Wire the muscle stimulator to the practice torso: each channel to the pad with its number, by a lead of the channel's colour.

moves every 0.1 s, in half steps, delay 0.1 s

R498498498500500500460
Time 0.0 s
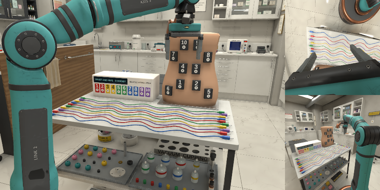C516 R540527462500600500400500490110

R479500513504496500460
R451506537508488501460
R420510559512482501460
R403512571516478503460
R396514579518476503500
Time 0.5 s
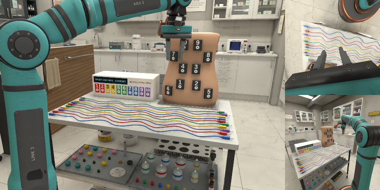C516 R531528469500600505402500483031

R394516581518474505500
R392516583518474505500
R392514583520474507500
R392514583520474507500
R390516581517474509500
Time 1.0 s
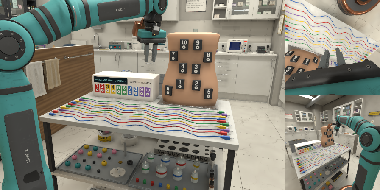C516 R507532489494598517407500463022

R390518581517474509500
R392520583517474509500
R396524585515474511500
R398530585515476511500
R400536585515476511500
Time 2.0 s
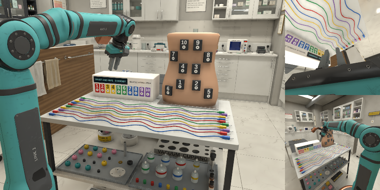C516 R459550530468589532429500429022

R420564585511480511500
R420566585511480511500
R420564585509480513500
R422566585509480513500
R422566585509480513500
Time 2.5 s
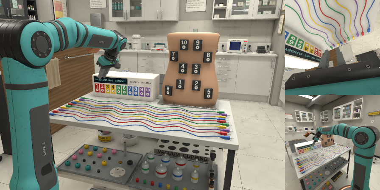C516 R443563548457584532440500420022

R422566583509480513500
R422566583507480513500
R422566585507480513500
R422566585507480513500
R422564583507480515500
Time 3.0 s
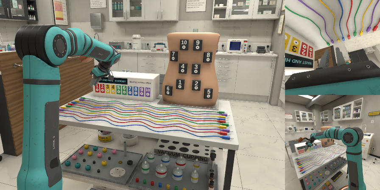C516 R425579568444578529454500411022

R427560577507480513500
R435554570505482512500
R448542555503486510500
R463528536
R479514519502496504500
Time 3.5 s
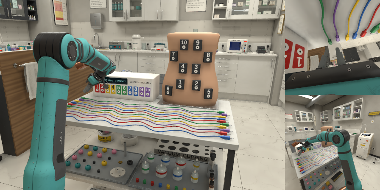C516 R410593585434571523467499406022

hold
hold
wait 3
R498496498
hold
R498494496
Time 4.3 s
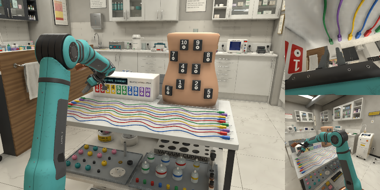C516 R408593586433571522468500405022

hold
hold
hold
R484524505
R471548510502500498500
R471556510
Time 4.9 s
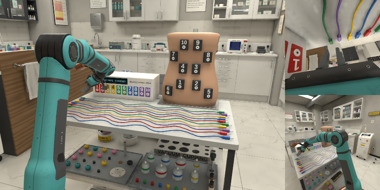C516 R408594586433571523468500405022

R484544505
R494522500
R496508498
R498498498
R498496498500500500478
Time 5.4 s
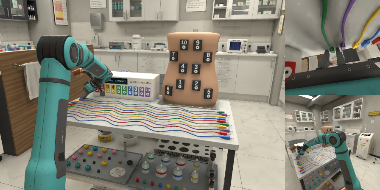C516 R404603587433571523468501405022

hold
hold
R500498498
R500492496500502500500
R508462495500510500500
R519430487500522500500
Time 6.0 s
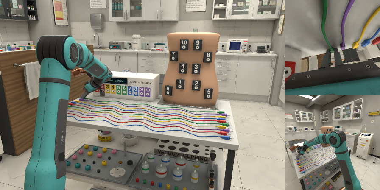C516 R404603587433571523468500405012

R536416468500534500500
R548426447500542500500
R559444426502546500500
R564460416502546498500
R566468412500546498500
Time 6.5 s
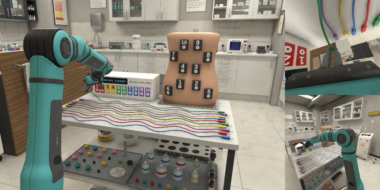C516 R413588579441571539444500417012

R568472414498546498500
R568474422500544500500
R567478432500544498500
R564482446500546498500
R563486458498546498500
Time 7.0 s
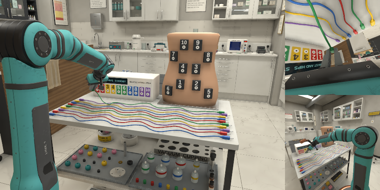C516 R430582559461570559416500445012

R564488472500546498500
R563492484500546498500
R560496498500546498500
R560500508500546500500
R561502516500546500500
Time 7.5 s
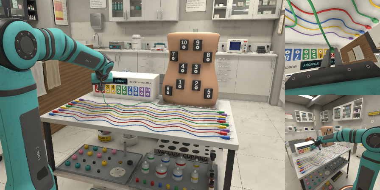C516 R443580555483571569403500476012

R561502520500546498500
R558504524500546498500
R558508524500544498500
R556528528500542498500
R552548534500538498500
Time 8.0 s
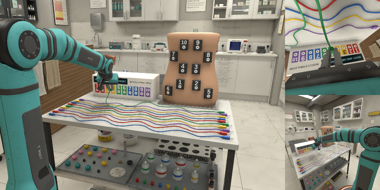C516 R458582560510571570401499515012

R539558547500528498500
R528556554500516498500
R519536549
R511514537
R505500518
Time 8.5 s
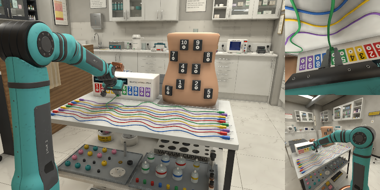C516 R466593570522571567405500531012

R502496506
hold
hold
hold
R509494511
R518490523502500500500
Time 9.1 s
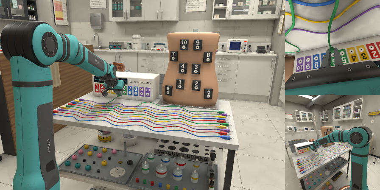C516 R467593572522571567405500531012

R522492532
R516494529
R508496525
R504496522
R505496520
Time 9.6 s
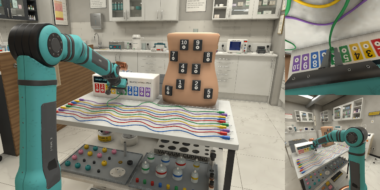C516 R471592579522570568405500531012

R506496522
R508498525
R508498525
hold
R505498516
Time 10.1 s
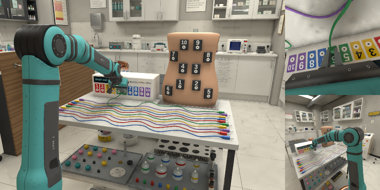C516 R472592583522571567405500531012

hold
hold
R502498506
R500498500
R500498498
R500498498502500498512
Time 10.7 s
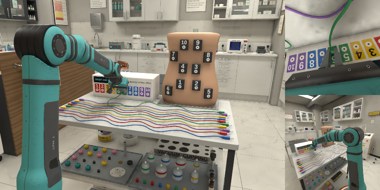C516 R472592583522571567405500531012

hold
hold
hold
R496492494
R493474485
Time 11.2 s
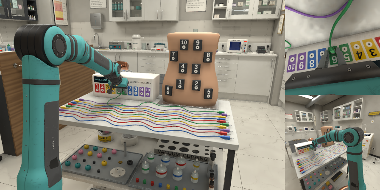C516 R472592583522570568405500531024

R488452473500498500497
R475430462500492500500
R461424457500482500500
R448444470502470500500
R441474488500462502500
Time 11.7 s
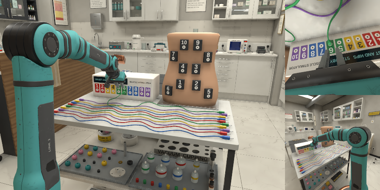C516 R467580576517570569403501524021

R436498504500456502500
R435504508500454502500
R435504506500452500500
R436506504500454500500
R434508503500454502500
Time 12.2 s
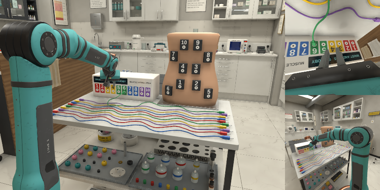C516 R452580576493571571401501489021

R434508503500454502500
R436510502500454502500
R436512502500452500500
R436514500500452502500
R438514502500454502500
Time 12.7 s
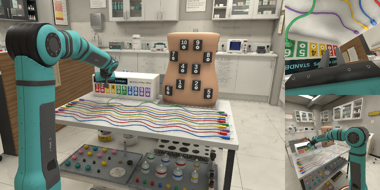C516 R438582577468571563411501454021

R438518500500454502500
R438518500500454500500
R438520498500454500500
R438520498500454502500
R438520498498454502500
